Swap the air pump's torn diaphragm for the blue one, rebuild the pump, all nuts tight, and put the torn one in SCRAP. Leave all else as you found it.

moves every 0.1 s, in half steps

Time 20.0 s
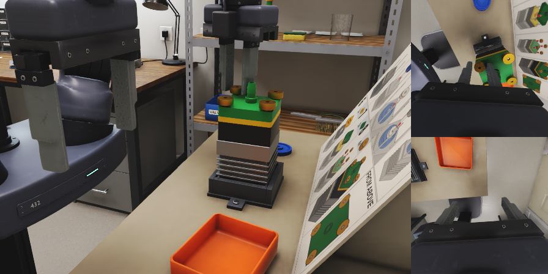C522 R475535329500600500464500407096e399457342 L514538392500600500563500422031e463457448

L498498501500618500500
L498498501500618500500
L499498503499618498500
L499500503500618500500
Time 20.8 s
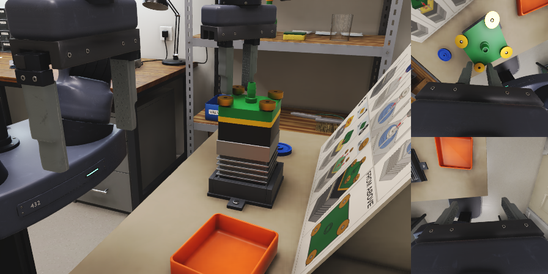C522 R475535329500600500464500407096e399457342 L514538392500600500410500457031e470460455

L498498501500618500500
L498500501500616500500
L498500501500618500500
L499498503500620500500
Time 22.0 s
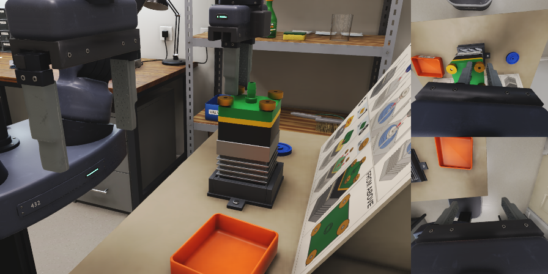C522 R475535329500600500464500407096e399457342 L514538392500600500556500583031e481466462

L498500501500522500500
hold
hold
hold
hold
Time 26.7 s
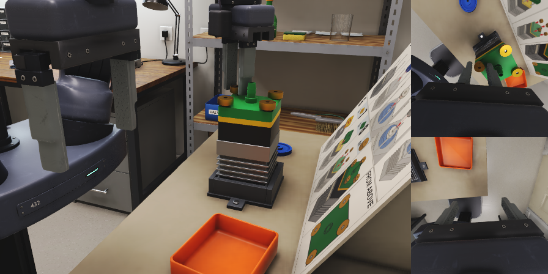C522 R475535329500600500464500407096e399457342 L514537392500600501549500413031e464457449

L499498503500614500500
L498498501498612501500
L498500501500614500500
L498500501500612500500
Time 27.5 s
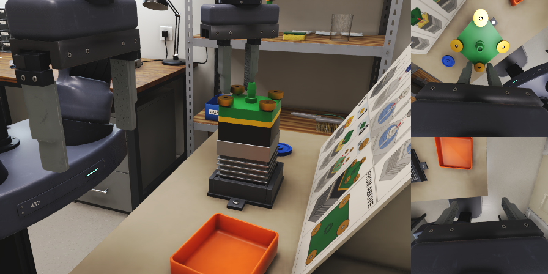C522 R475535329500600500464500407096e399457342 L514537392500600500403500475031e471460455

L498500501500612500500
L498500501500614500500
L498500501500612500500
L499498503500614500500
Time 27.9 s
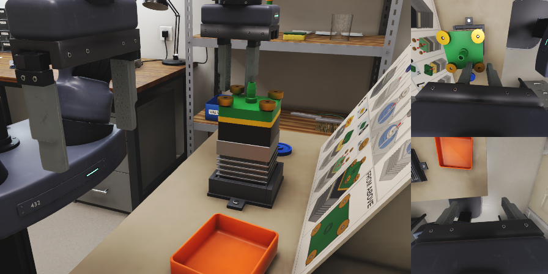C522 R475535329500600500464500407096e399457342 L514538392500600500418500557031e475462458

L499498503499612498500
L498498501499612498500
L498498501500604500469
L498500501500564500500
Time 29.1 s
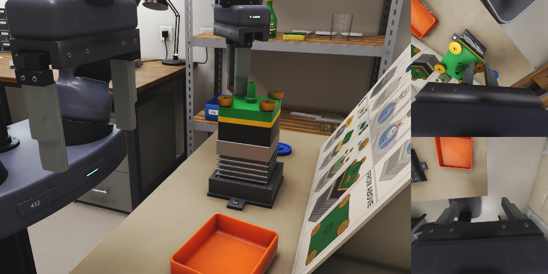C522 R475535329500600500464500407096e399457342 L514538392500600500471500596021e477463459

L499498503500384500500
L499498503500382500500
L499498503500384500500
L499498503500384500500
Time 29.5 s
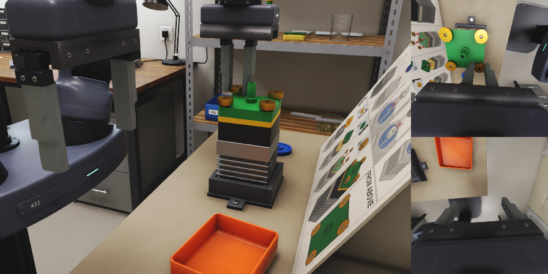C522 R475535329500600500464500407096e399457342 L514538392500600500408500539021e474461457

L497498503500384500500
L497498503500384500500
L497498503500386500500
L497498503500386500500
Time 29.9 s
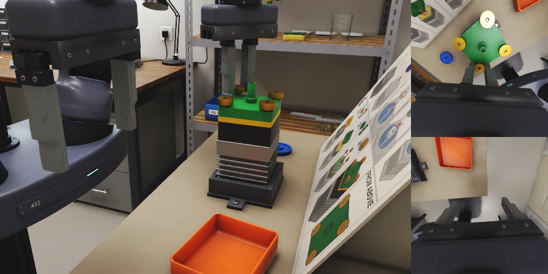C522 R475535329500600500464500407096e399457342 L514538392500600500417500445021e470459454

L497498503500384500500
L497498503498384501500
L496498501498384501500
L496498501500386500500
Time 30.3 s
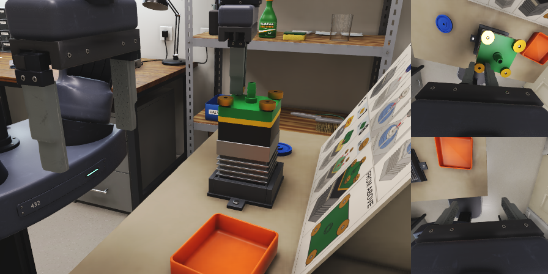C522 R475535329500600500464500407096e399457342 L514537392500600500490500401021e467458452

L496498501500384500500
L496498501498386501500
L496498501498384501500
L496498501500384500500
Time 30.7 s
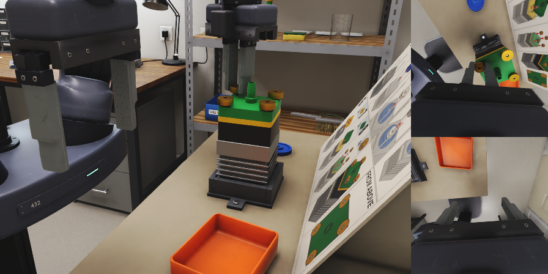C522 R475535329500600500464500407096e399457342 L514537392500600500570500429021e463457448

L496498501500388500500
L498496501498408501500
L498494501498432501500
L498494501500462500500
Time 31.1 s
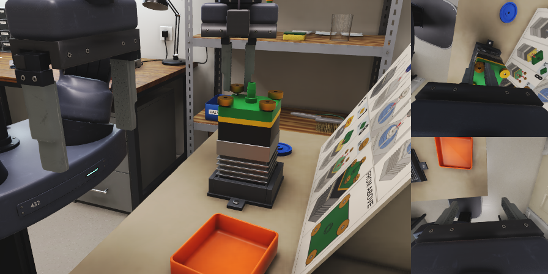C522 R475535329500600500464500407096e399457342 L514537392500600500600500491021e460456445

hold
hold
L498488501
L494478500500506500500
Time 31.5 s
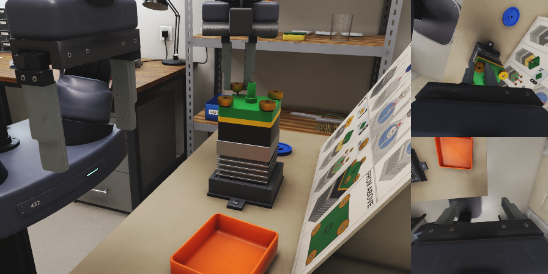C522 R475535329500600500464500407096e399457342 L514536392500600500600500497021e459456445

L470472494500538500500
L443478489500576500500
L425506487500600500500
L424540485500608500500
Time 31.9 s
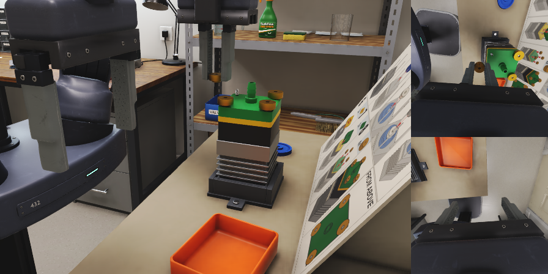C522 R474535329500600500464500407096e399457342 L503533389500600500586500449021e457455450

L440570488500612500500
L459588492500612500500
L473596495500614500500
L482598498500612500500
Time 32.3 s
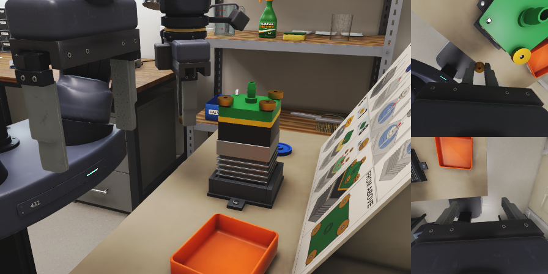C522 R475535329500600500464500407096e399457342 L493552387500600500516500401021e461456448

L489594500500592500500
L494588502500570500500
L496566501498538501500
L499546503
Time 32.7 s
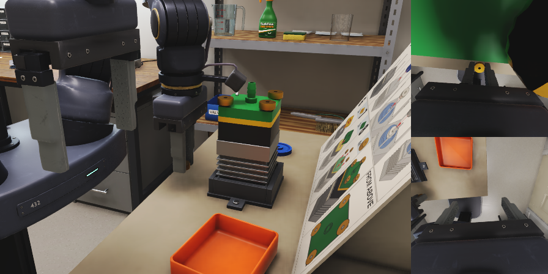C522 R475535329500600500464500407096e399457342 L492571387500600500464500407021e469461442

L501526502
L499516503500500500513
L498506501
hold
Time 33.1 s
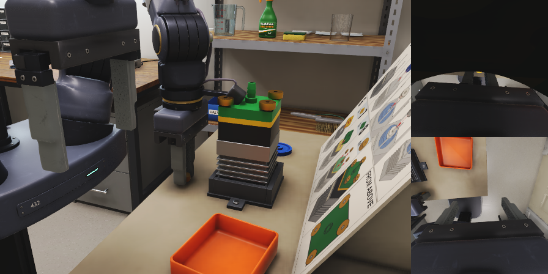C522 R475535329500600500464500407096e399457342 L492575387500600500463500407021e470462440

hold
hold
hold
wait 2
L499488503
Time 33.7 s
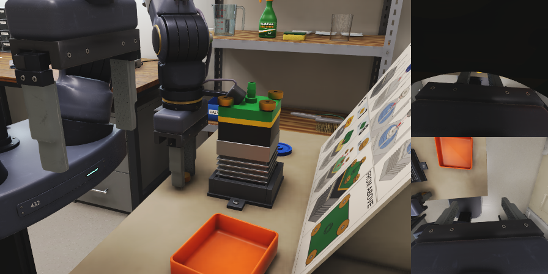C522 R475535329500600500464500407096e399457342 L492575387500600500463500407034e470462440

L499476503
L498462501
L498448501
L499426503
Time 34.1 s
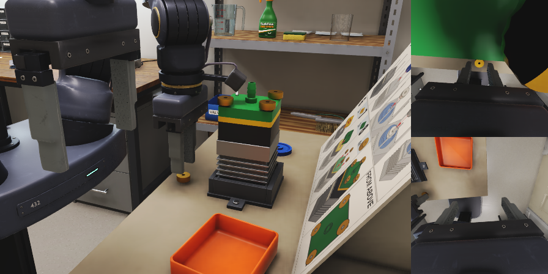C522 R475535329500600500464500407096e399457342 L492567387500600500463500407034e468460444

L500404500
L498398501500502500500
L499400503502512499500
L501410502502550499500
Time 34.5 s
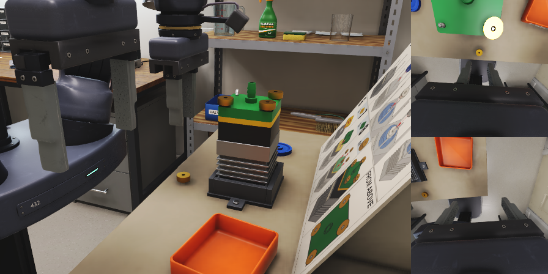C522 R475535329500600500464500407096e399457342 L492548387500600500461500408034e462456453

L502424499500590500500
L508430497500606500500
L512430493500610500500
L520436491500608500500
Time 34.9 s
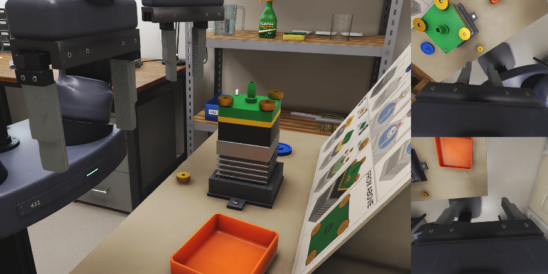C522 R475535329500600500464500407096e399457342 L493529386500600500408500460034e463456457

L531440486500610500500
L542454480500608500500
L552466475499610498500
L558482472499610498500
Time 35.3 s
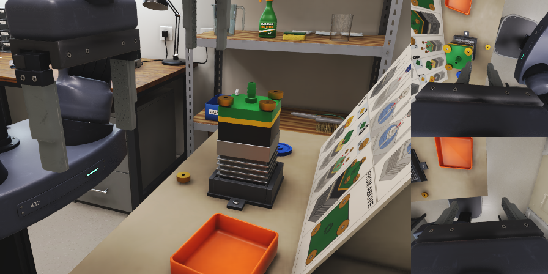C522 R475535329500600500464500407096e399457342 L503519381500600500409500541034e470460453

L560494472502608499500
L561504469500610500500
L559512470499608498500
L554526474499612498500
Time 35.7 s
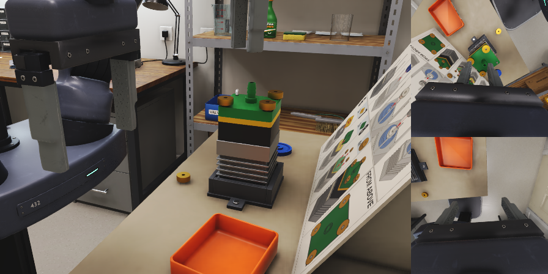C522 R475535329500600500464500407096e399457342 L517519375500600500469499595034e481468444

L540542481499604498500
L522558490497574499500
L508566497500542500500
L499556503500518500500
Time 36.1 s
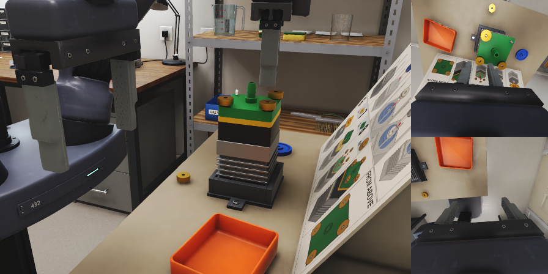C522 R475535329500600500464500407096e399457342 L522529372500600500522500597034e488474442

L496542501
L499522503
L499514503499500498466
L498506501
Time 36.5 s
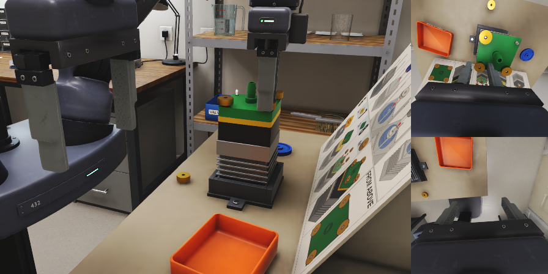C522 R475535329500600500464500407096e399457342 L522538372500600500528500596034e489474443

L498500501500500500500
hold
hold
hold
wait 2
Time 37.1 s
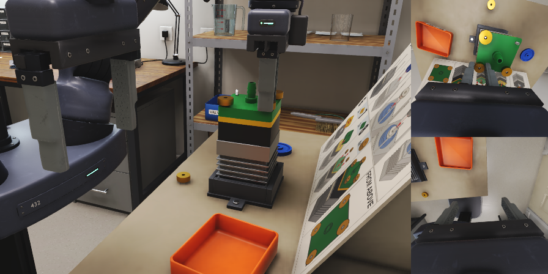C522 R475535329500600500464500407096e399457342 L522538372500600500528500596023e489475442

L498500501500454500500
L498500501500406500500
L498498501500390500500
L498498501500390500500
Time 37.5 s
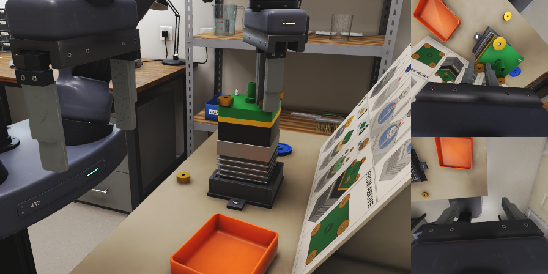C522 R475535329500600500464500407096e399457342 L522538372500600500474500596023e486473441

L498498501500388500500
L498498501500390500500
L498498501500392500500
L497498503500390500500
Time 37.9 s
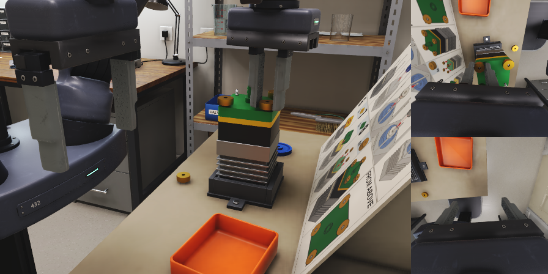C522 R475535329500600500464500407096e399457342 L523538372500600500410500544023e483471439

L497498503500392500500
L497498503500388500500
L497498503500388500500
L496498501500392500500
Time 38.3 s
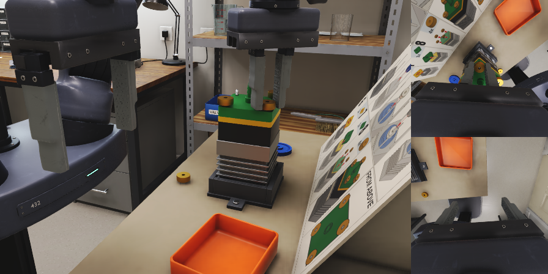C522 R475535329500600500464500407096e399457342 L523538372500600500404500473023e479469436

L496498501500392500500
L496498501500390500500
L494498502500392500500
L494498502500392500500
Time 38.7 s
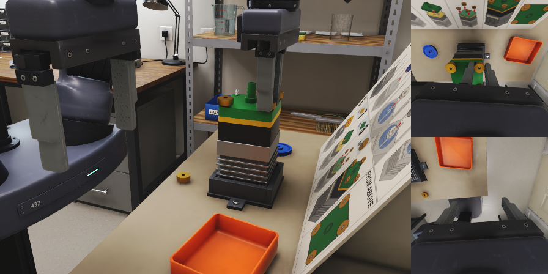C522 R475535329500600500464500407096e399457342 L523538372500600500465500406023e475467433

L494498502500390500500
L496498501501392502500
L496498501499392503500
L496498501500392500500
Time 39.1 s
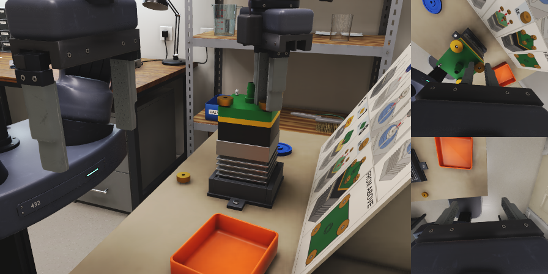C522 R475535329500600500464500407096e399457342 L523538372500600500545500411023e471466429

L496498501500390500500
L496498499500392500500
L496498499500390500500
L496498499500396500510
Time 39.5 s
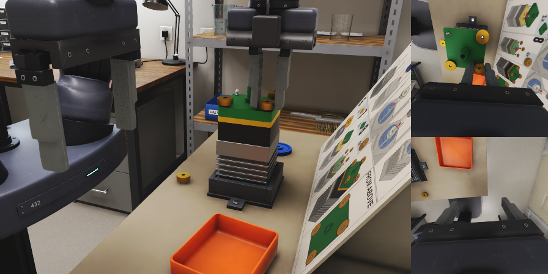C522 R475535329500600500464500407096e399457342 L523538372500600500596500474023e466466425

L497498499500436500508
L497498499500478500500
hold
hold
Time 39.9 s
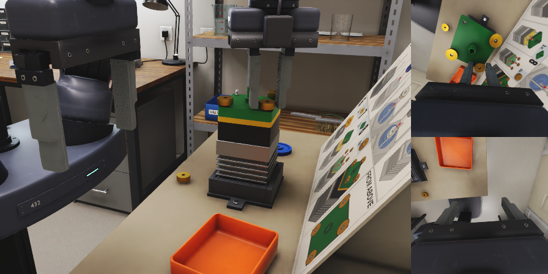C522 R475535329500600500464500407096e399457342 L522538372500600500600500503033e465466424

L499500503
L499500504500508500500
L499500504500550500500
L499498503500594500500
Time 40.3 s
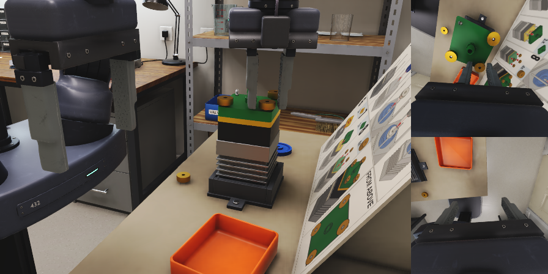C522 R475535329500600500464500407096e399457342 L522538372500600501599500486031e466466425

L499498503500612500500
L499498503500618500500
L499498503498618501500
L498498501498620501500
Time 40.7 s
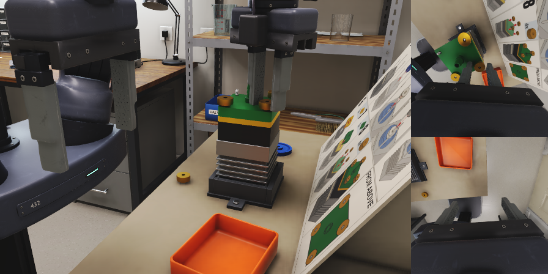C522 R475535329500600500464500407096e399457342 L522538372500600500552500415031e470466429

L498500501500616500500
L499500503500616500500
L499498503500618500500
L499498503499620498500
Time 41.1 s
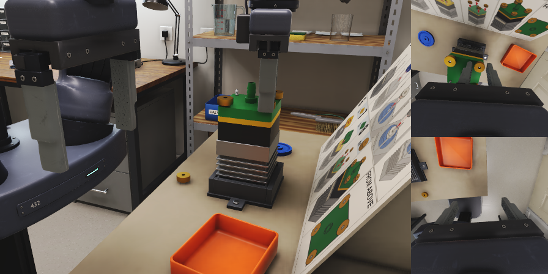C522 R475535329500600500464500407096e399457342 L522538372500600500466500406031e475467433

L498498501499618498500
L499498503500618500500
L499500503500618500500
L498500501500620500500
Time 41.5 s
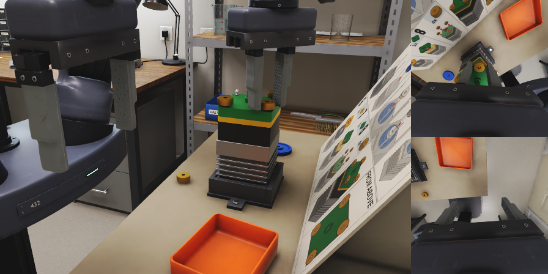C522 R475535329500600500464500407096e399457342 L522538372500600500405500468031e479469437

L498498501500618500500
L499498503499618498500
L499500503499618498500
L498498501500618500500
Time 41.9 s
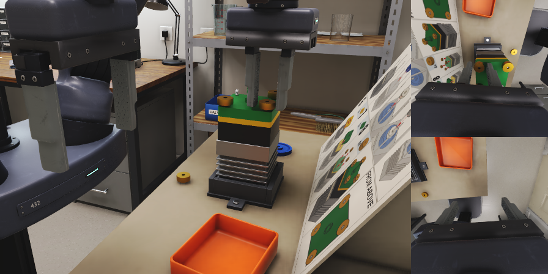C522 R475535329500600500464500407096e399457342 L522538372500600500416500555031e483471440

L498498501500616500500
L499500503500618500500
L499500503500616500500
L498498501499618498500
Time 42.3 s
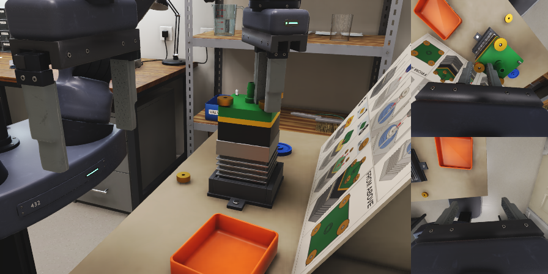C522 R475535329500600500464500407096e399457342 L522538372499600500489500599031e487473442

L498498501499620498500
L499500503500610500469
L499500503500568500500
L498498501500524500500
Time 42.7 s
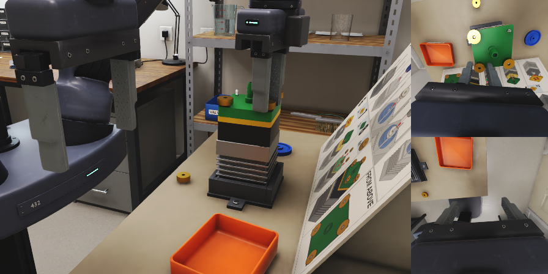C522 R475535329500600500464500407096e399457342 L522538372500600500560500580031e490476443

hold
hold
hold
L498498501500492500500
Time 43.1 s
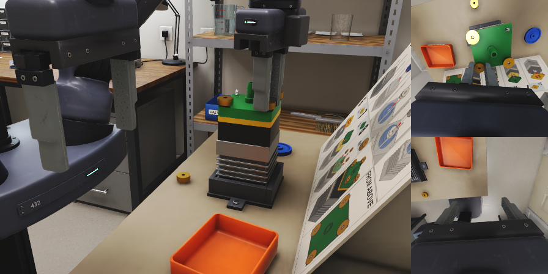C522 R475535329500600500464500407096e399457342 L522538372500600500561500580022e490476443

L498498501500450500500
L498498501500406500500
L498498501500386500500
L498498501500384500500
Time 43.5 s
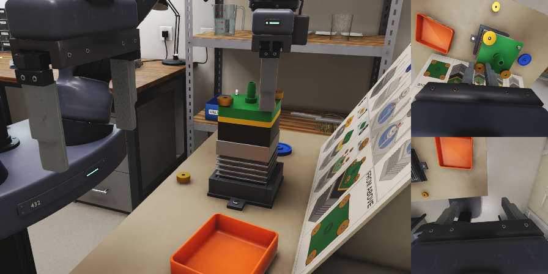C522 R475535329500600500464500407096e399457342 L522538372500600500506500600022e488474442

L498498501500382500500
L499498503500382500500
L499498503500380500500
L499498503500384500500
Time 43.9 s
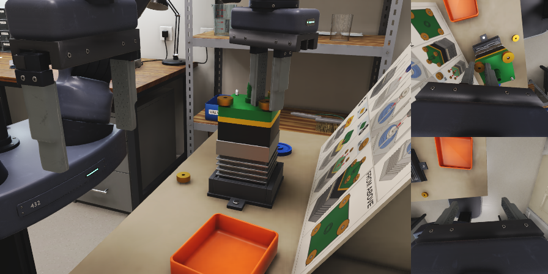C522 R475535329500600500464500407096e399457342 L522538372499600500425500567022e484471440

L499498503500382500500
L499498503500384500500
L499498503500384500500
L497498503500382500500
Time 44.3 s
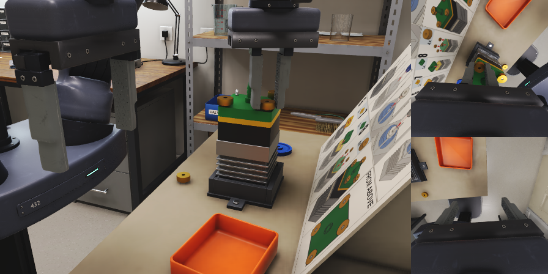C522 R475535329500600500464500407096e399457342 L523538372500600499401500483022e479469437

L497498503500384500500
L497498503501384502500
L497498503501382502500
L496498501501382502500
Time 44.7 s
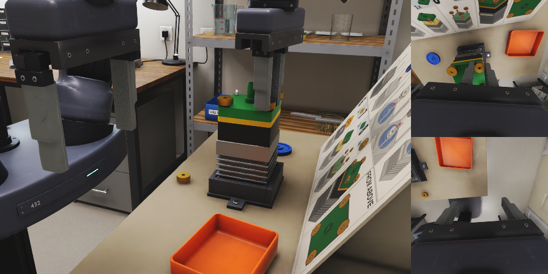C522 R475535329500600500464500407096e399457342 L523538372500600500442500418022e475467434

L496498501500382500500
L496498501500384500500
L496498501500382500500
L499498503500384500500
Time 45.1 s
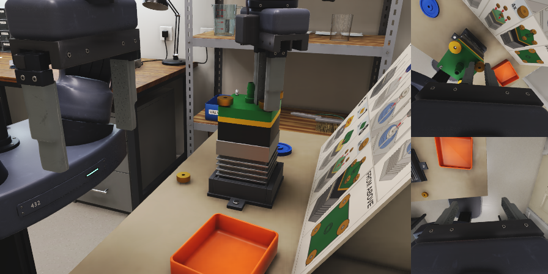C522 R475535329500600500464500407096e399457342 L522538372500600500539500408022e471466430

L499498503500384500500
L499498503500382500500
L499498503500384500500
L499498503500390500510
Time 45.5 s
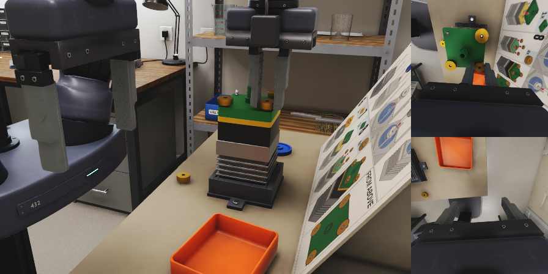C522 R475535329500600500464500407096e399457342 L522538372500600500596500472021e466466425

L499498503500430500500
hold
hold
hold
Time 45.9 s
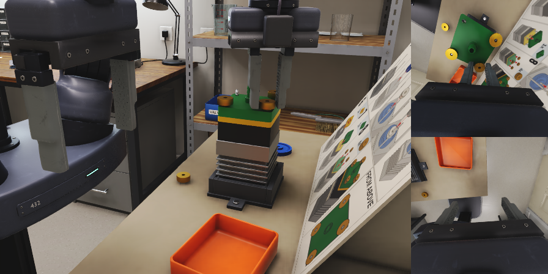C522 R475535329500600500464500407096e399457342 L523538372500600500600500502025e465466424

hold
hold
hold
L499500503500550500500
L499498503500600500500
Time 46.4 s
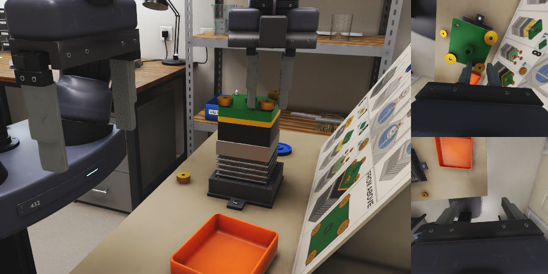C522 R475535329500600500464500407096e399457342 L522538372500600500597500476031e466466425

L499498503500614500500
L499498503500616500500
L499498503500620500500
L498498501500618500500
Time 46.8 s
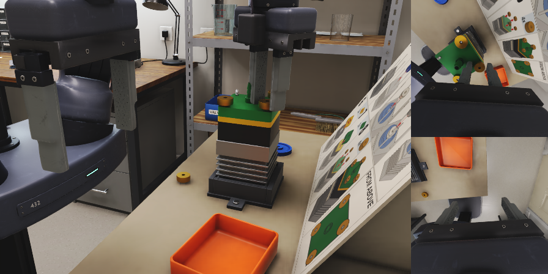C522 R475535329500600500464500407096e399457342 L523538372500600500543500410031e470466429

L498500501500616500500
L499500503500618500500
L499498503500616500500
L499498503500616500500
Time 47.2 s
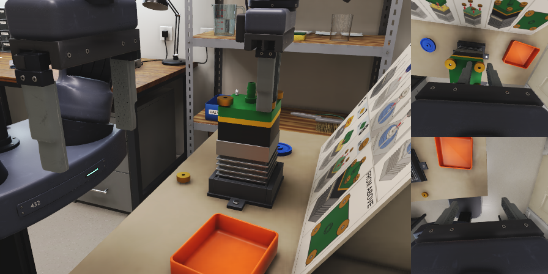C522 R475535329500600500464500407096e399457342 L523538372500600500456500410031e475467433

L498498501500618500500
L498498501500618500500
L499498503500618500500
L499500503500616500500
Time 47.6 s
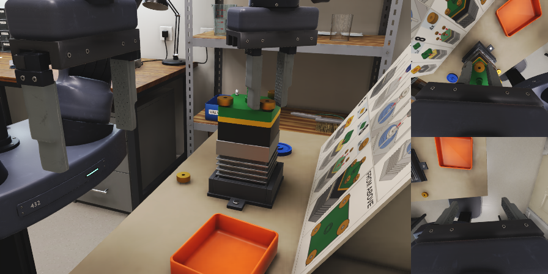C522 R475535329500600500464500407096e399457342 L523538372500600500402500478031e479469436

L499500503500620500500
L498500501500618500500
L498498501500618500500
L499498503500618500500
